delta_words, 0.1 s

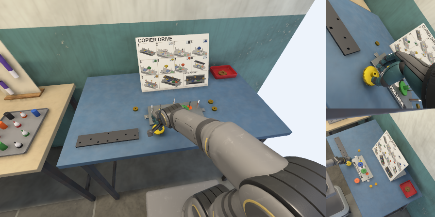R -22 515 386, 0 100 5, -40 -5 91, 27, tips 13 19 104, 20 58 105, 5 59 105. Base. Head -9 47. Camera 573, 0 73 69, 100 0 0

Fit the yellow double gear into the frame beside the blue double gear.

R down 15 close 7t500503500i500496500m500495500 B500500500
